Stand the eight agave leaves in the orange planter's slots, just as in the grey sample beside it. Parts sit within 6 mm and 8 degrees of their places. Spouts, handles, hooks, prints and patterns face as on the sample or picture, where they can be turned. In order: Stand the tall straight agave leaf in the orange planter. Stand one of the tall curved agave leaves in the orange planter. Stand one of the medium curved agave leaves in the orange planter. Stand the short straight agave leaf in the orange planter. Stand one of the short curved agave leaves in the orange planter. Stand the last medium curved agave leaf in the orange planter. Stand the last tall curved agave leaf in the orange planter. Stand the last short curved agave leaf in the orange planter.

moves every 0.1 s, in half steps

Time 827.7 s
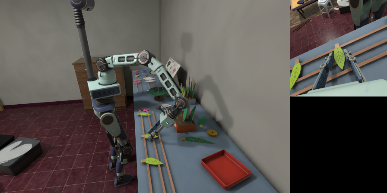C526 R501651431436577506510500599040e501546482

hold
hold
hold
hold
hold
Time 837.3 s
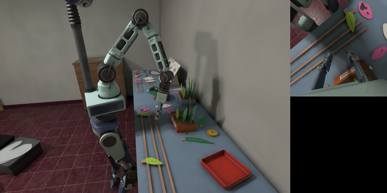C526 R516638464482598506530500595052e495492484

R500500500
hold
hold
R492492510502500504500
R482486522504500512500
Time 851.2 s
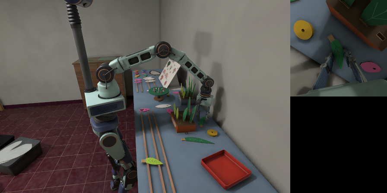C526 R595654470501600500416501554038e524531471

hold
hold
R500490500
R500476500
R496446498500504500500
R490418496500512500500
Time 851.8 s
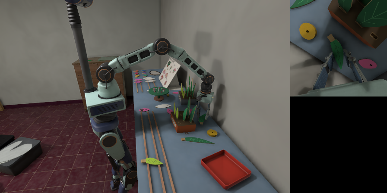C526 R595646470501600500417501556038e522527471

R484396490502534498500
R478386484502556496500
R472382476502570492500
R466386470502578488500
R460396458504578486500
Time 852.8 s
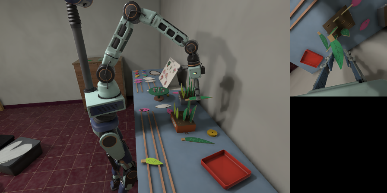C526 R572595444522598497537495593038e486484472

R428480404516576490500
R428494404518576492500
R428508402518576494500
R430518406518574496500
R430528408520576498500
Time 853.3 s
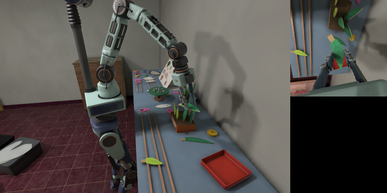C526 R552595418526596496588478543038e475478465

R430536408520576500500
R432546410520574500500
R434550412518574502500e538522472
R432556414518576504500
R434560420518576504500
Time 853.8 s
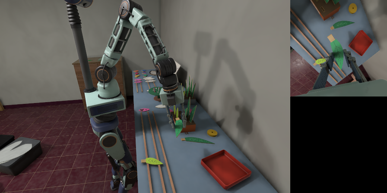C526 R533609393522598497592478469038e483483456

R436564422516576506500
R436568424514576508500
R438574428514576510500
R438576430512576512500
R440580434510578516500
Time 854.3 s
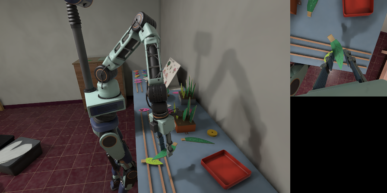C526 R515629373510600499547494412038e499499442

R442582440508574516500
R446580450506558514500
R454570458502540510500
R468550472498522504500
R480530484498508502500
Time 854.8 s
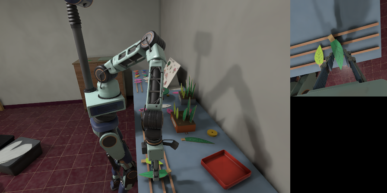C526 R503647362500600500508500400038e508519428

R490512494
R498504498500500500500
hold
hold
R500502502
R500506502
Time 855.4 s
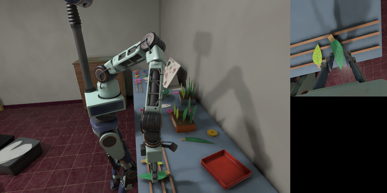C526 R502649362500600500507500400038e508520427

R500516500
R500522500500500500515
R500516500
hold
hold
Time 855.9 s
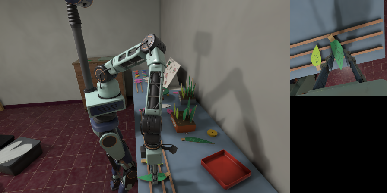C526 R502652362500600500507500400038e508522426

hold
hold
hold
hold
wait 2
R500494500500500490500
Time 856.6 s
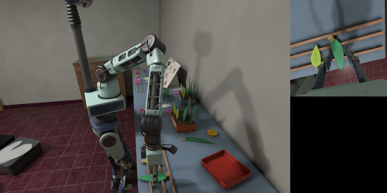C526 R502652362501600500508500400053e508522426

R498492498502500480500
R494492498504500466500e438464448
R494494500504500452500e414464428
R494494500504500444500
R494496498504500442500
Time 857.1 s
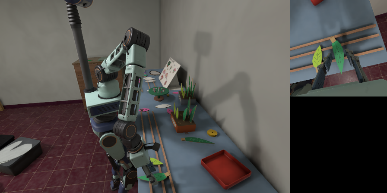C526 R501651362539592503507501400053e490514411

R494498496504500442500
R494500498504500442500
R496502500504500440500
R496504498504500440500
R494504498504500440500
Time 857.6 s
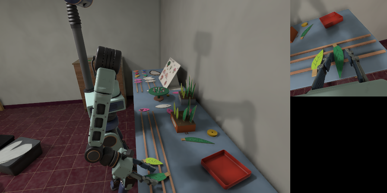C526 R500651361582557506507500400053e464527389

R494504502506500442500
R496504502504500448500
R498504502504500454500
R498504500502500468500
R498504500502500480500
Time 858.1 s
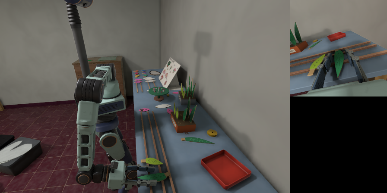C526 R499652361598520507507500400053e446552379

hold
R500500502500500498500
hold
hold
R500500500500498500500
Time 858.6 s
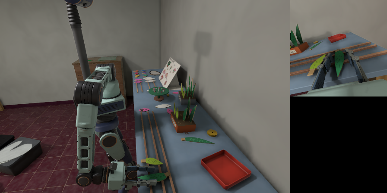C526 R499652361598517507507500400053e444555378

R500502502
R500510502
R500514500
R500510498
R500504500
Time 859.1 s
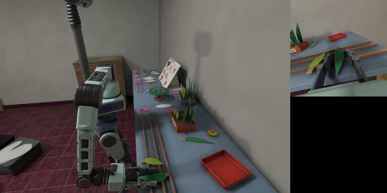C526 R499654361598517508508500400053e444557378

hold
R500500500500500500479
hold
hold
hold
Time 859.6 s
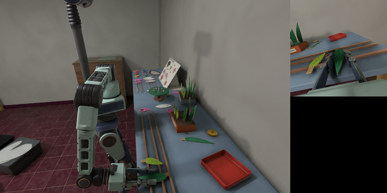C526 R499654362598517508508500400038e444557378

hold
hold
R500500500500500500493
hold
R500500500500500500504
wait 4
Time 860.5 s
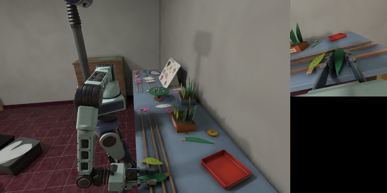C526 R499654362598517508508500400038e444557378

R500490500
R500476502498500500500
R502446508484496502500
R506420514468492502500
R512418524444482508500e534394524
